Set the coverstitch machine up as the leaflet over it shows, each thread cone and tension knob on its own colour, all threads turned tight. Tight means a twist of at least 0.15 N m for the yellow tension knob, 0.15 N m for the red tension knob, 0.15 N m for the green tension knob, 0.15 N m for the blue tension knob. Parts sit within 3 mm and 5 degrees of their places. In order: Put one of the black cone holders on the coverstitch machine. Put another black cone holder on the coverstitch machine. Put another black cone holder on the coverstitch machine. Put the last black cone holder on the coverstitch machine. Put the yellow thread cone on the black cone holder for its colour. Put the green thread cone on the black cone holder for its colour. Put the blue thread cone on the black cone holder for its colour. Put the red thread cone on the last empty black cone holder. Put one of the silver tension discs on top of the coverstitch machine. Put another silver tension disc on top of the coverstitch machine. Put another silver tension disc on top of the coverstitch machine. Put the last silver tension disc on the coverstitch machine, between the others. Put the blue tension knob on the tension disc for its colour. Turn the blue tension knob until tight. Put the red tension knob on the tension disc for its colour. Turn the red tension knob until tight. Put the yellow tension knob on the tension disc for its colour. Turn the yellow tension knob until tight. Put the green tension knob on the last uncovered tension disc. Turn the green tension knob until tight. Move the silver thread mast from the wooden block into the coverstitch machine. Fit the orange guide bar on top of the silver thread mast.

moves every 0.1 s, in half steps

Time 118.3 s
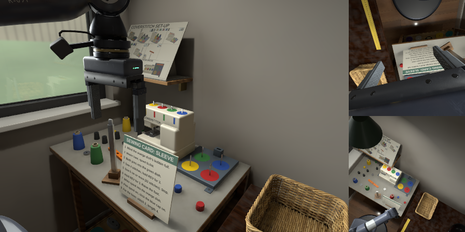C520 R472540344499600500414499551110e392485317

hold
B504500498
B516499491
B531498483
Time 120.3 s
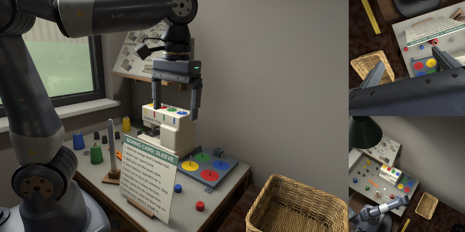C520 R503540365499600500423499564106e419485350

R453528565502490501460
R446532577503488500460
R442534582504486501460
R442534579504486501500
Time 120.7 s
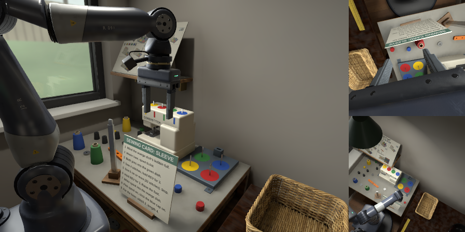C520 R490548383499600502417498555065e414486346

R441534580504486501500
R439534582504486501500
R442536582504486501500
R442536582504486501500
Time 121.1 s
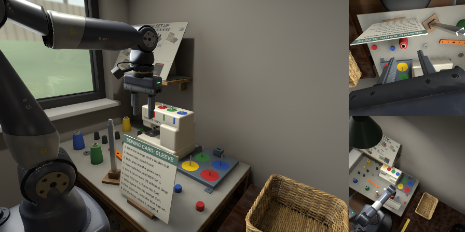C520 R476556401499600504411497546048e415486342

R441534580504486501500
R439534582507486500500
R439536582507486500500
R439536582506486499500
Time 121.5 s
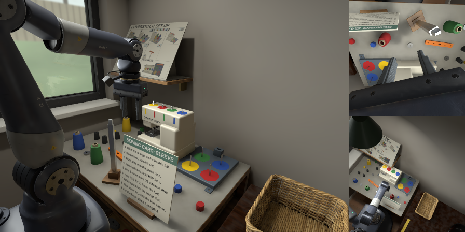C520 R463564418498600507407496537048e420485343

R439534582506486499500
R439534582507486500500
R439534582507486500500
R439534582506488499500
